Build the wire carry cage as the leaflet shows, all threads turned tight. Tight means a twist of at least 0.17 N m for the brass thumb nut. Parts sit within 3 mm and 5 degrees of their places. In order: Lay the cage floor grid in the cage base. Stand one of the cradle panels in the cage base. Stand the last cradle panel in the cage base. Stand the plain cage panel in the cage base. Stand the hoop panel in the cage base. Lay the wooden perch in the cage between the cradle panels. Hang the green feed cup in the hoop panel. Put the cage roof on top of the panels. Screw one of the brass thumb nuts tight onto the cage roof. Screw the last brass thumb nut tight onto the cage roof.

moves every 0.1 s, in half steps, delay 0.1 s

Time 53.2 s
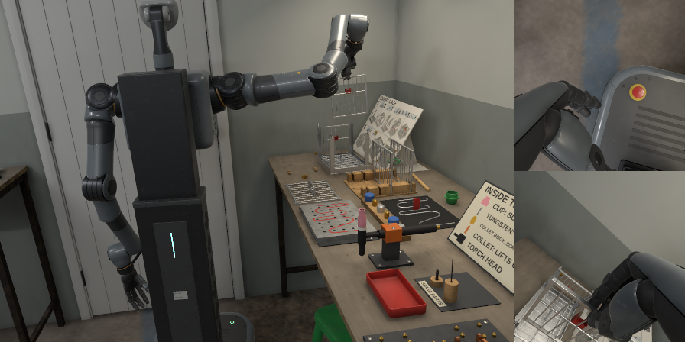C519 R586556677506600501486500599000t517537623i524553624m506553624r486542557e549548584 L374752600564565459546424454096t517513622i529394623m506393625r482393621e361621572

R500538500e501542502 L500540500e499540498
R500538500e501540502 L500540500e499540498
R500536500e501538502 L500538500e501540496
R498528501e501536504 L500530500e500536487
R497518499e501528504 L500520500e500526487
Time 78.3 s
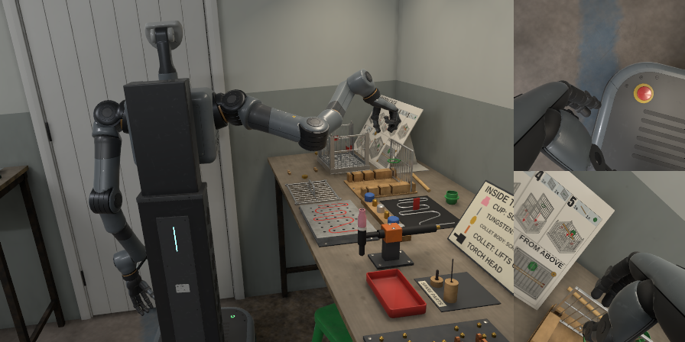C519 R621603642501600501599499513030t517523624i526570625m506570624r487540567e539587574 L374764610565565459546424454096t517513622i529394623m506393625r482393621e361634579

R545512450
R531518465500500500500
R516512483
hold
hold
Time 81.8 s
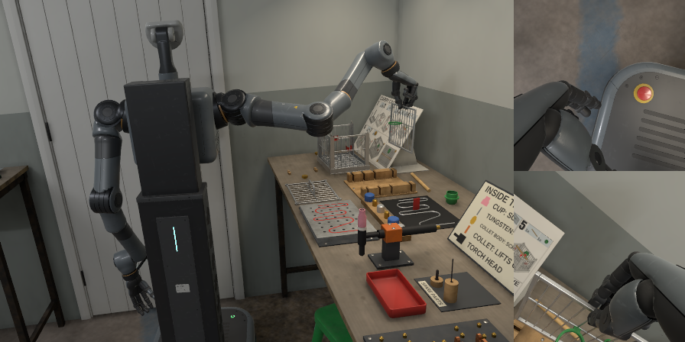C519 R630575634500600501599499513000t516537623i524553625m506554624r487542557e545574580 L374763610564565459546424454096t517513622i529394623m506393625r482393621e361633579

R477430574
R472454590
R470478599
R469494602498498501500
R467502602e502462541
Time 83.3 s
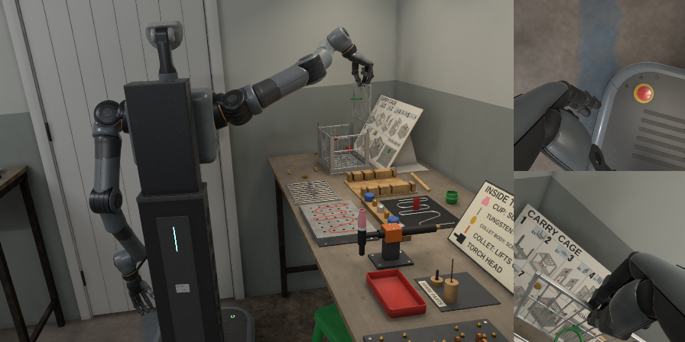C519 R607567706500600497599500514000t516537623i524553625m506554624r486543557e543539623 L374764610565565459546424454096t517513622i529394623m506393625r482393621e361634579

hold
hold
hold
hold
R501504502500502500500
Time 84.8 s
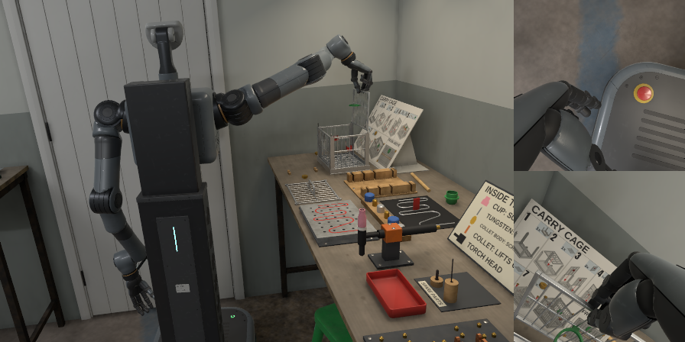C519 R607574707501600498599500512000t516537623i524553625m506554624r486543557e544540622 L374764610564565459546424454096t517513622i529394623m506393625r482393621e361634579

hold
R497496499
hold
hold
R500496500
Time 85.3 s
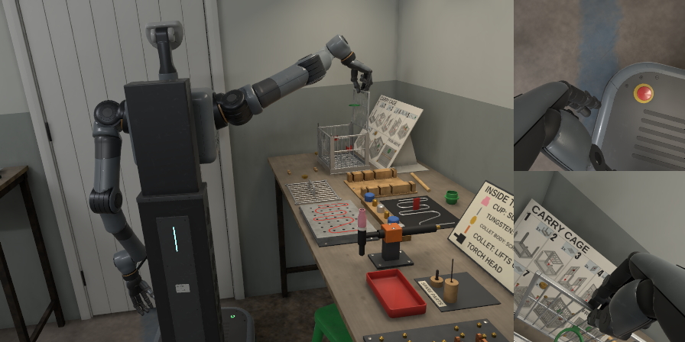C519 R607573707501600498599500512000t516537623i524553625m506554624r486543557e544540622 L374764610564565459546424454096t517513622i529394623m506393625r482393621e361634579

Rt507530486i498480490
hold
R497500497
R496502495
R496504495
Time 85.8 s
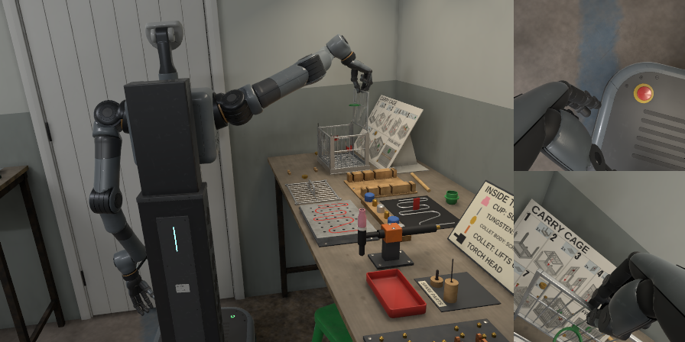C519 R607574707501600498599500512000t518537624i524553625m506554624r486543557e544540621 L374764610564565459546424454096t517513622i529394623m506393625r482393621e361634579

R497506499
R499504504
R499500509
R498498507
hold
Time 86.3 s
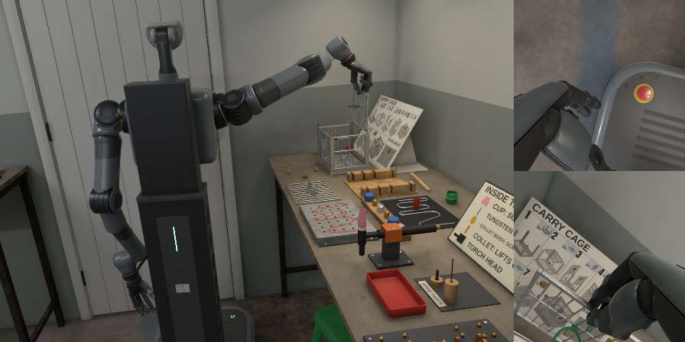C519 R607575708501600498599500512000t518537624i524553625m506554624r486543557e544540622 L374764610564565459546424454096t517513622i529394623m506393625r482393621e361634579

R500500500t505530486m500489494
hold
hold
hold
R497488499
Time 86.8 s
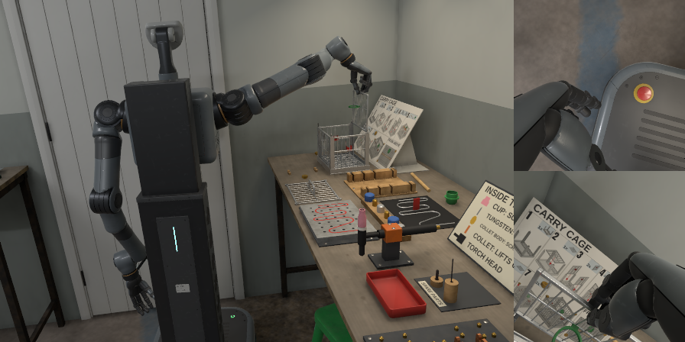C519 R607575708501600498599500512000t517537624i524553625m506554624r486543557e544540622 L374764610564565459546424454096t517513622i529394623m506393625r482393621e361634579

R497482499
R499484498
hold
R498496501
hold
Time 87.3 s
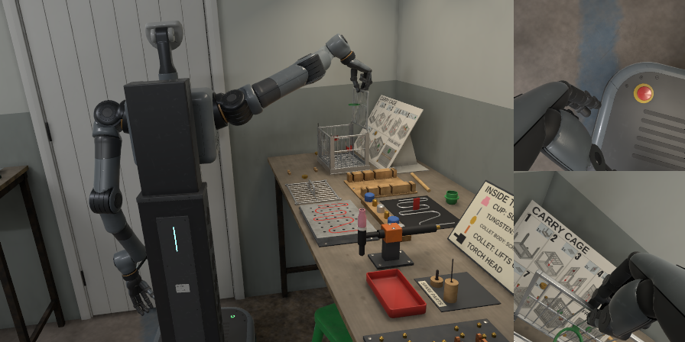C519 R607573708501600498599500512000t517537624i524553625m506554624r486543557e544540623 L374764610565565459546424454096t517513622i529394623m506393625r482393621e361634579

hold
hold
R497500497500496500500
R496502495500494500500
R498502494500496500500
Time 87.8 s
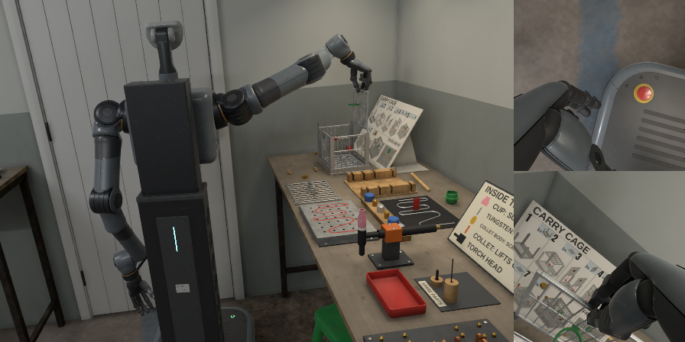C519 R607573708501600498599500513000t517537624i524553625m506554624r486543557e544540622 L374764610565565459546424454096t517513622i529394623m506393625r482393621e361634579

hold
hold
hold
R495498497
R496500493
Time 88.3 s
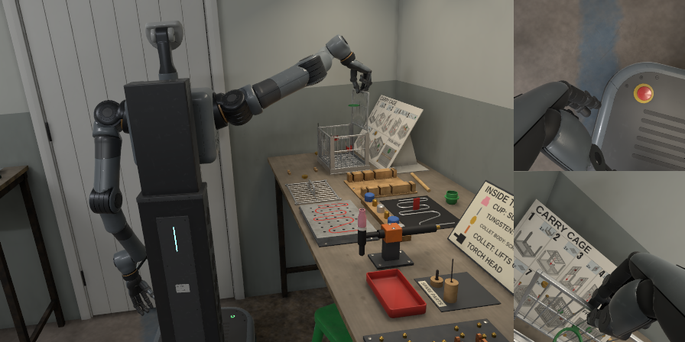C519 R606573707501600498599500515000t517537624i524553625m506554624r486543557e545541621 L374764610564565459546424454096t517513622i529394623m506393625r482393621e361634579

R498504494
R497506499
R497504505
R499500509
R498498507
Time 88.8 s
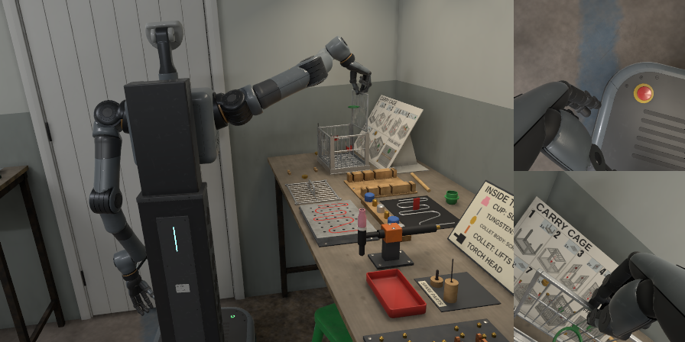C519 R606575707501600498599500515000t517537624i524553625m506554624r486543557e545541620 L374764610564565459546424454096t517513622i529394623m506393625r482393621e361634579

hold
hold
R499500498
R500504500
R498506501
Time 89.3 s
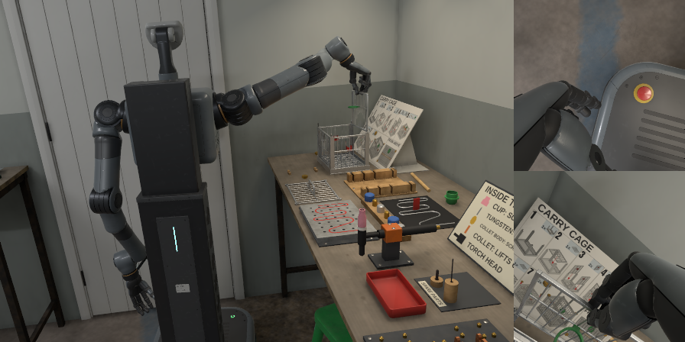C519 R606575708501600498599500515000t517537624i524553625m506554624r486543557e545541621 L374764610564565459546424454096t517513622i529394623m506393625r482393621e361634579

R497506499
R499506496
R500506494503500501500
hold
hold
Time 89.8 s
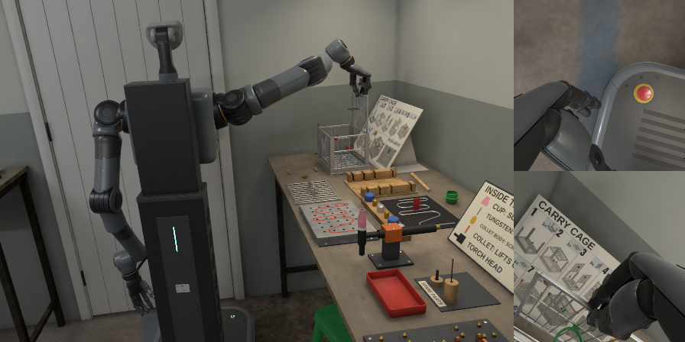C519 R606578707500600499599500515000t517537624i524553625m506554624r486543557e545542619 L374764610564565459546424454096t517513622i529394623m506393625r482393621e361634579

hold
R497514497501500497500
R496534493503500497500
R499552490504500499500t505529487i498479490
R500566492504500499500
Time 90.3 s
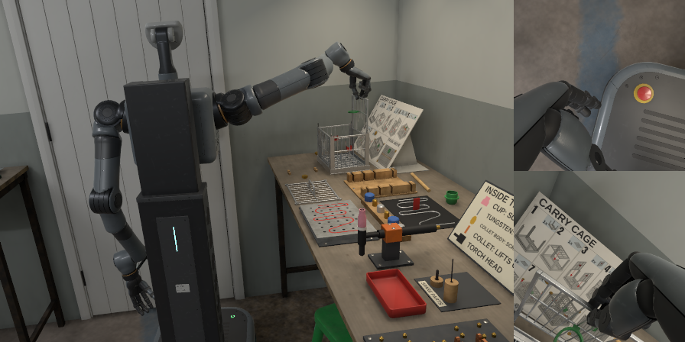C519 R606582706502600500599498515000t517537624i524553625m506554624r486543557e546544617 L374764610565565459546424454096t517513622i529394623m506393625r482393621e361634579

R497580497
R498588501
R498592501e504512501
R500588500e502506508
R498570501502498499500e497494511
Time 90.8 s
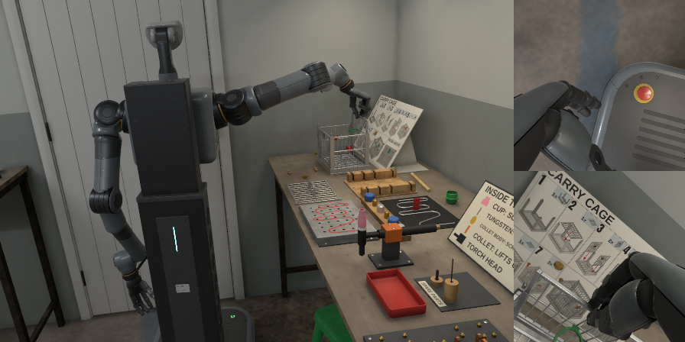C519 R606605706502600502599498514000t517537624i524553625m506554624r486543557e548547615 L374764610565565459546424454096t517513622i529394623m506393625r482393621e361633579

R499546498
R499524498500500500500
R500510500
hold
hold
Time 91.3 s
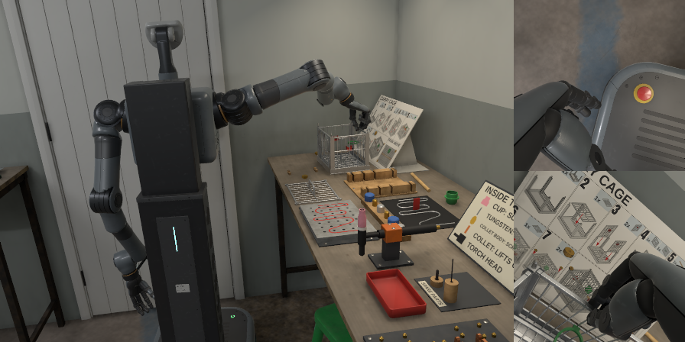C519 R606615705502600502599497515000t517537624i524553625m506554624r486543557e547545617 L374764610565565459546424454096t517513622i529394623m506393625r482393621e361633579

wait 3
R500500500
hold
hold
Rt502515495i499489496m500495498
R500498500t499500500i500499500m500499500
Rt500499500i500501500m500501500
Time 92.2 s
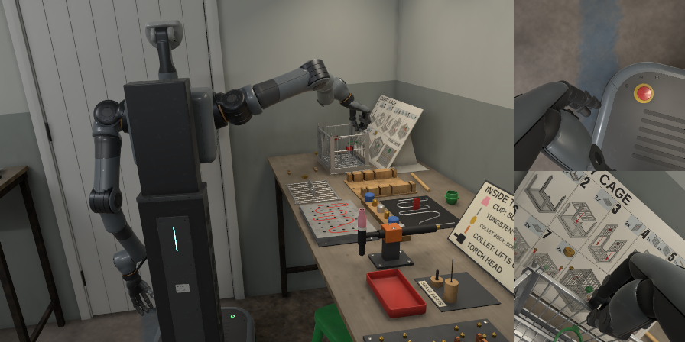C519 R606615705502600502599497515001t517536624i524554625m506554624r486543557e547545618 L374764610565565459546424454096t517513622i529394623m506393625r482393621e361633579

R500492500t500499500i500501500m500502500
R501470502t501499499i500502499m500502499
R501442502t500498499i500503499m500503499
R500416500t500493499i501510499m500508500r500499504
R501400496t500489500i501515500m500513501r500499505
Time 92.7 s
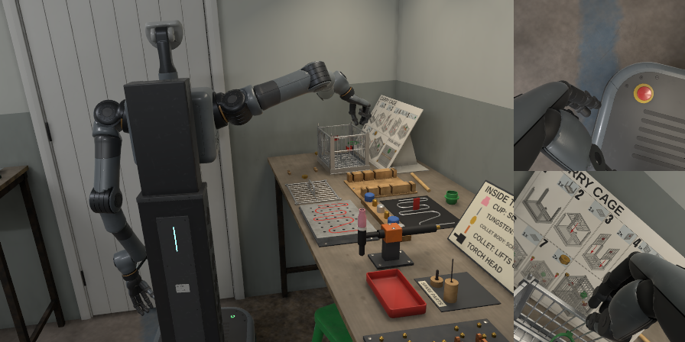C519 R606604706502600502599497515010t517532623i525559624m506559624r486543558e548547615 L374764610565565459546424454096t517513622i529394623m506393625r482393621e361633579

R508398485t500486500i502517500m500516501r500499505
R518408469500502500500t500490500i501511500r500499505
R533442444498504501500t500495500r500499504
R547480423498506501500r500499503e508542458
R554512412501506502500r500499502e507550450
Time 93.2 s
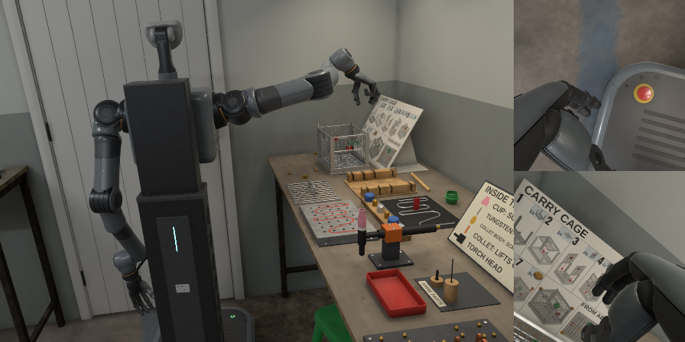C519 R613584694502600502599497512040t517518623i526575624m506575625r487541565e550555607 L374764610565565459546424454096t517513622i529394623m506393625r482393621e361633579

R556528409498506501500e504552451
R552536413498506501500e498544453
R551540413e497538455 Le501502496
R551538413500504500500e495534456
R551536415500506500500
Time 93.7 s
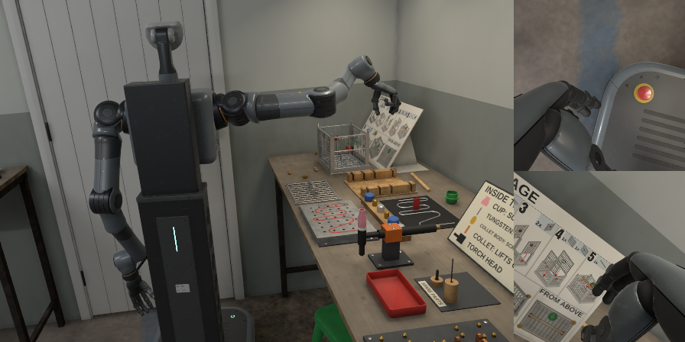C519 R628593670502600502600498508040t517518623i526575624m506575625r487540566e550567594 L374763610565565459546424454096t517513622i529394623m506393625r482393621e361633579

R552540413498506501500
R551540415498506501500
R550544418500506500500
R547548423500506500500
R541558431e495516485
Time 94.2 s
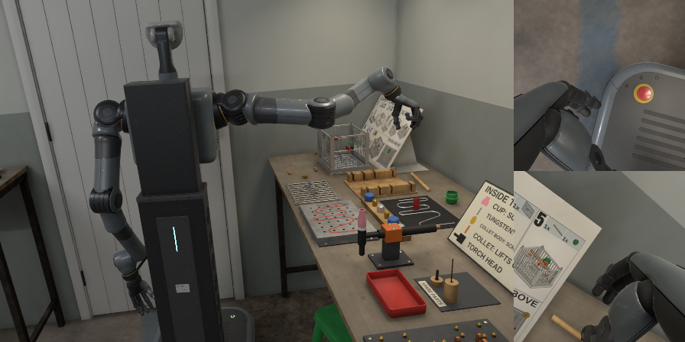C519 R640604649501600501600499503040t517518623i526575624m506575625r487540566e548573588 L374764610565565459546424454096t517513622i529394623m506393625r482393621e361633579

R534566441498504501500e495516489
R528572454e496518495
R521578466e495524497
R515580474e496526499
R509578482500502500500e497526505
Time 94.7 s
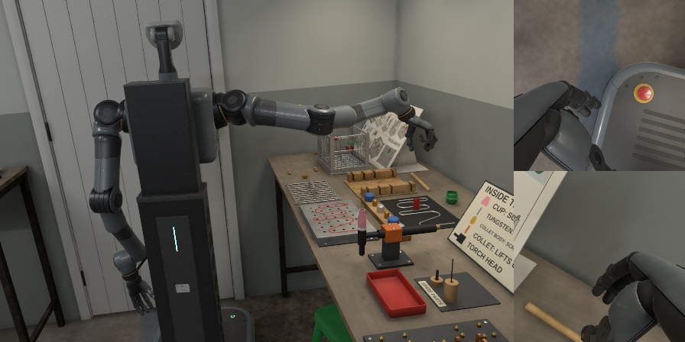C519 R649625635500600501600500500040t517518623i526575624m506575625r487540566e546579586 L374764610565565459546424454096t517513622i529394623m506393625r482393621e361633579

R505576490e496528508
R505574494e497526511
R501566497
R500552500
R498530501
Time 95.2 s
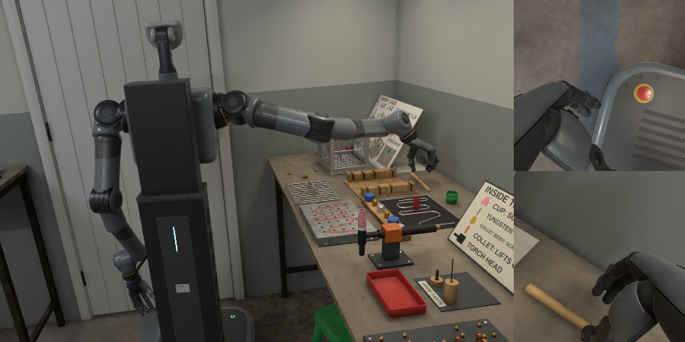C519 R650644633500600501600500499040t517518623i526575624m506575625r487540566e546586589 L374764610564565459546424454096t517513622i529394623m506393625r482393621e361633579

hold
hold
hold
R502520499t500503500i500498500m500497500
R502540499t500505500i500496500m500495500
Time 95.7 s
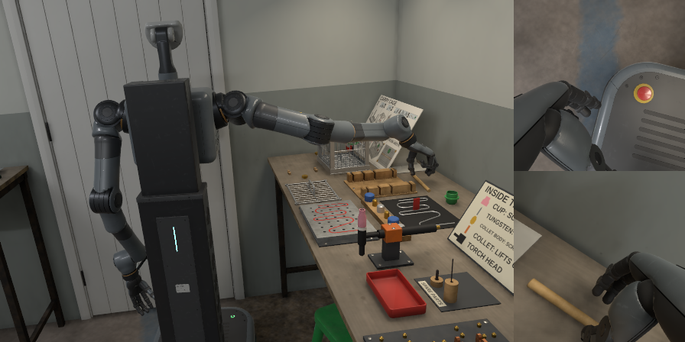C519 R650646633500600501600500499039t517519623i526575624m506574625r487540566e546587590 L374764610565565459546424454096t517513622i529394623m506393625r482393621e361633579

R500542500i500496500m500495500
R500532500t500504500i500496500m500495500
R500516500t500503500i500496500m500495500
Rt500503500i500496500m500495500
Rt500504500i500496500m500495500
